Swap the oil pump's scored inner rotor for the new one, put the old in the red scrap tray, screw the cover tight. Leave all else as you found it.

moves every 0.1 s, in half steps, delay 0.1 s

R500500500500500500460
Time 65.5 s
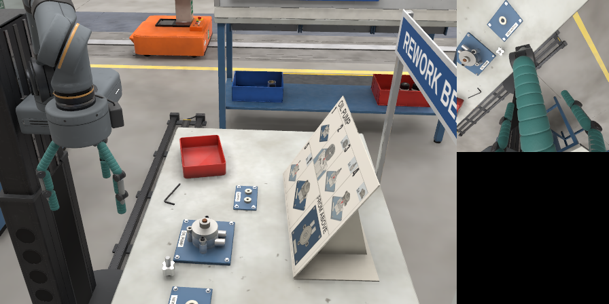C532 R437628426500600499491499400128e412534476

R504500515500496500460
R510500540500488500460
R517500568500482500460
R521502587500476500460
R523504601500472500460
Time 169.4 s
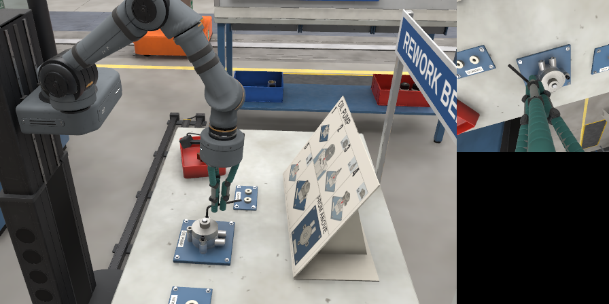C532 R493674480495600497540499408010e462555492

R498494499504500491500
R498492499
R500484500
R501476498
R499466488500510500500
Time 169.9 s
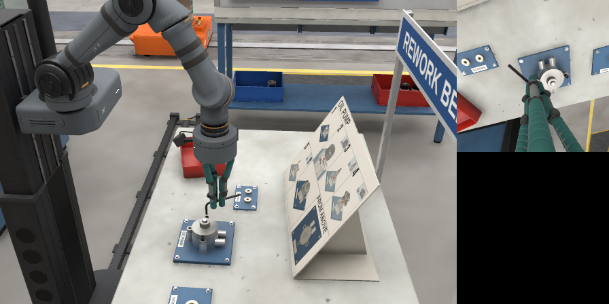C532 R492670479500600500540500408010e456552490

R498460471500520500500
R497472441500532500500
R496490419500540500500
R496504420500536500500
R497510437500530500500
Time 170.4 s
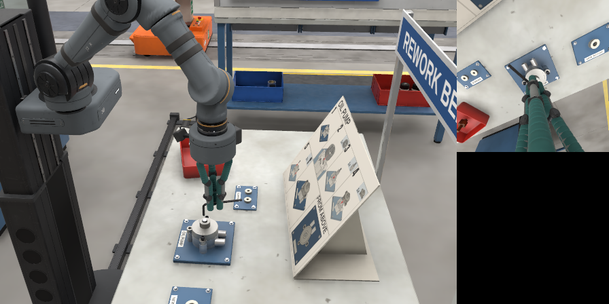C532 R491664465501600500515500401010e452550485

R498518462498522499500
R500524480498514499500
R500520491
R501512498
R499506502
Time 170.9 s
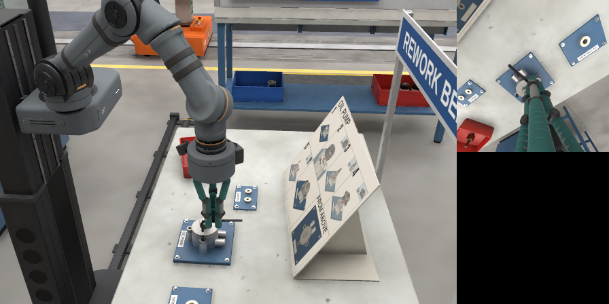C532 R491669457501600500500500400010e453554478

R499504502
hold
R500502500500502500500
hold
hold
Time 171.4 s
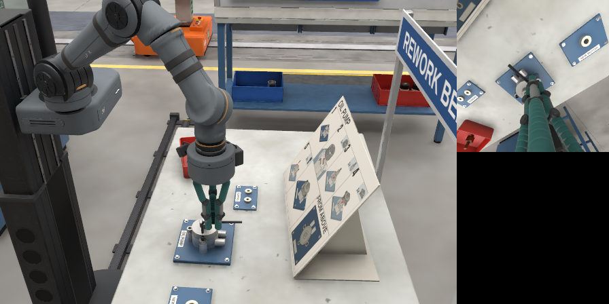C532 R491670458501600500499500400010e453555478

hold
R500506500
R499510497
R499510497498502499500
R500506500
R499504502500500500500
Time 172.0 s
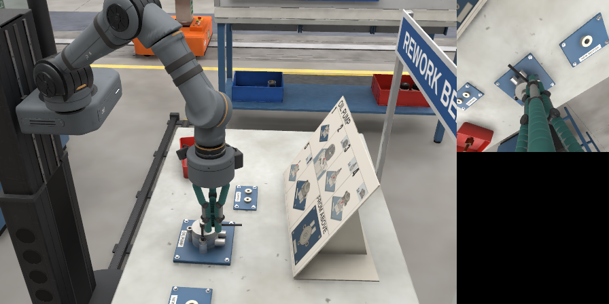C532 R491671457501600499499499400010e454556478

R500504500
R500504500
R500504500
R500506500
R500506500
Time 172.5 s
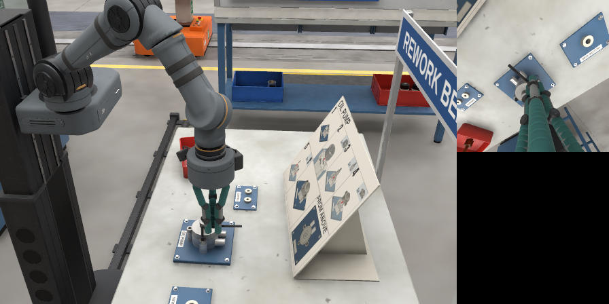C532 R491672457501600499499499400010e454556477

R500504500
hold
hold
R498502495500530500500e495506496
R495502487500562500500
R492502485501574498500
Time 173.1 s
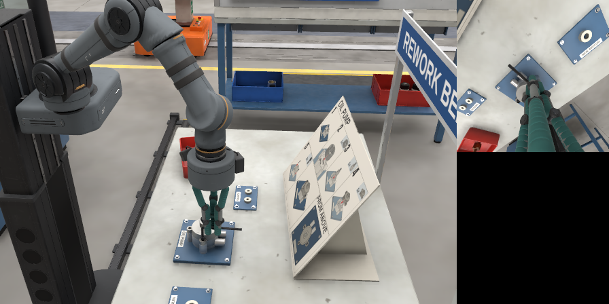C532 R491673456500600499483499401010e454557477

R491502487500568500514
R494502493499542502500
R496502498
hold
hold
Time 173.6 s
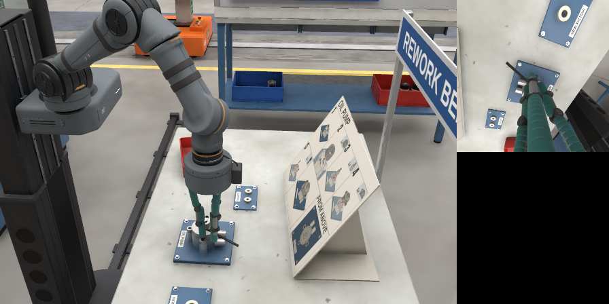C532 R489673454500600500446500416024e454557475

hold
R501498498
R500486500
R504474502500500500476
R522470506
R542478509500498500500
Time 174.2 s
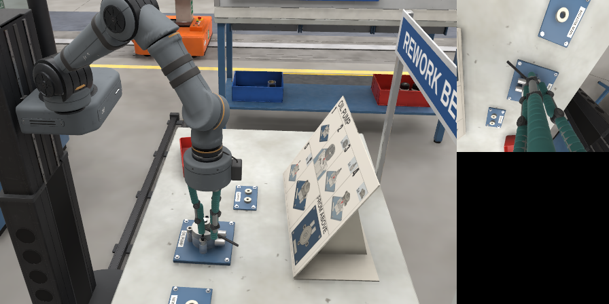C532 R489670454501600499446500416024e453555476

R556504513
R556532513
R536544508
R512544499500498500500
R493526477
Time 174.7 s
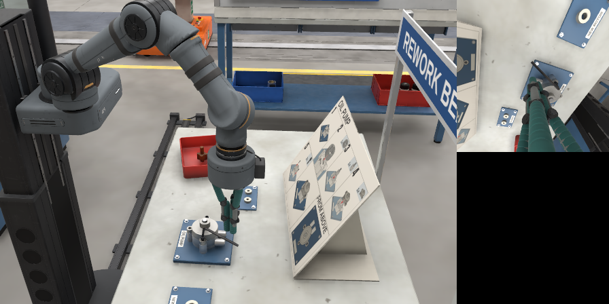C532 R502673457500600500447500415002e462561478

R480508453501498498500
R452500438501496498500
R425500438500496500500
R403498461500496500500
R397498493500494500500e433468484
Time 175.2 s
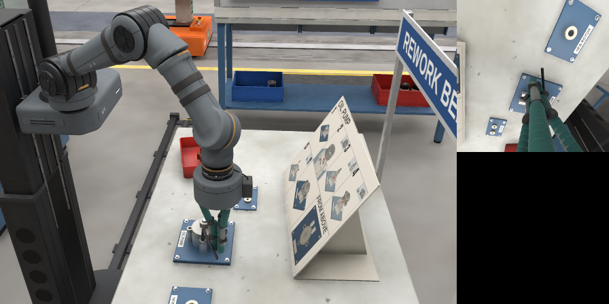C532 R492677445500600500449500414002e456563470

R403498532
R417498563499496502500
R446500587501494503500
R476500602
R514500602501496503500
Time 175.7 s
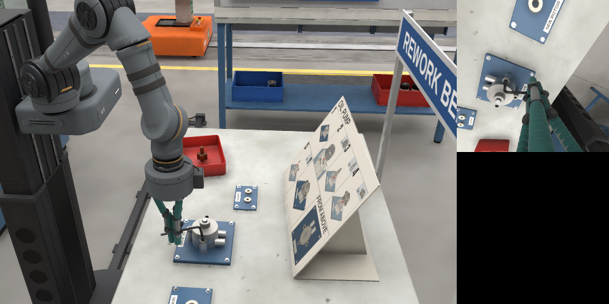C532 R469677455501600499454500411002e443553473

R547502593501494503500
R576502569
R596502541502496501500
R603502502503496499500
R599500467501496498500
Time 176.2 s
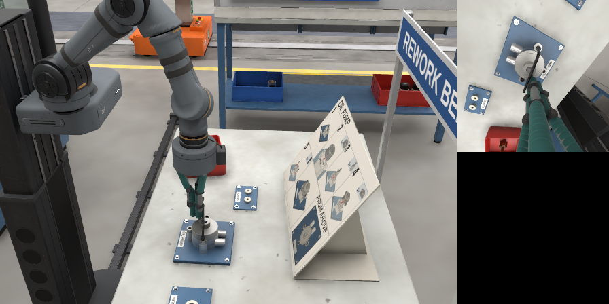C532 R483677477499600499457499410002e455552487

R581500436499494497500
R556502414
R521502399499496497500
R487500397499496497500
R451498408499494497500
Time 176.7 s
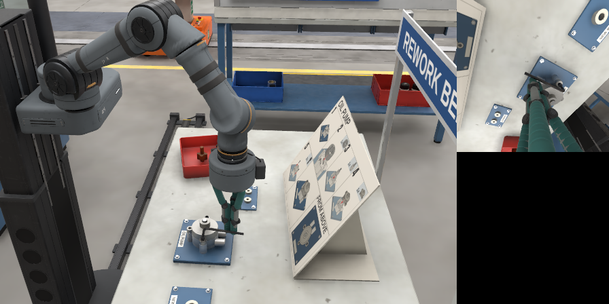C532 R501677459499600500461500408002e464563478

R422498430
R404498464498496499500e432476470
R397500498499494502500
R402498533500494500500
R419498564500496500500
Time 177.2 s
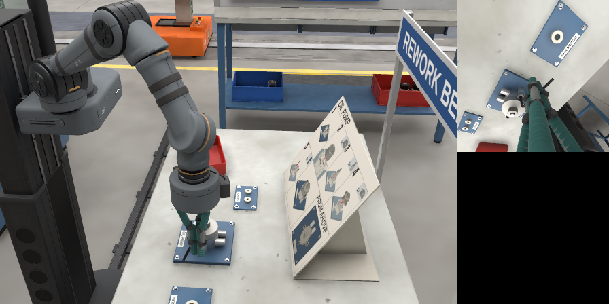C532 R480677444500600499466500406002e448559468

R447500588501496503500
R478500602503496504500
R517500601503496504500
R549500589501496503500
R577502567501496503500
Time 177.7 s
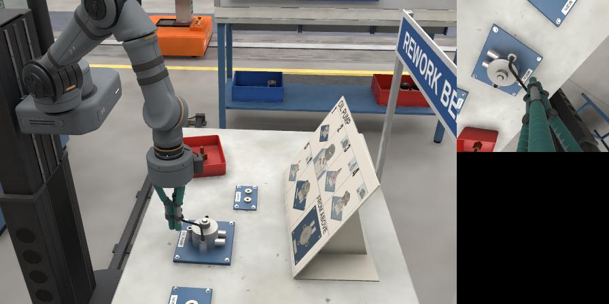C532 R470676467501600499470500405002e446550480

R597502539502496501500
R602502500503496499500
R598502467501496498500
R579500436499494497500
R555500411
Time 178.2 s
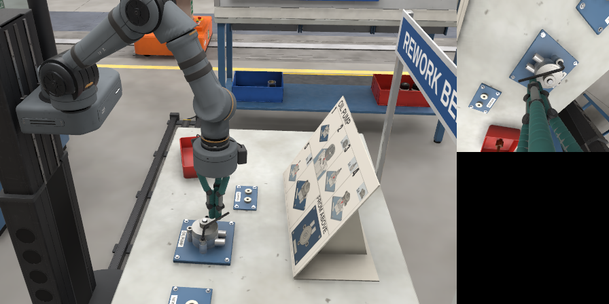C532 R494677473499600501473500404002e461557486

R519500398499496497500
R484500397499494497500
R448500409
R422500432498496499500
R404498465498494499500e432476470
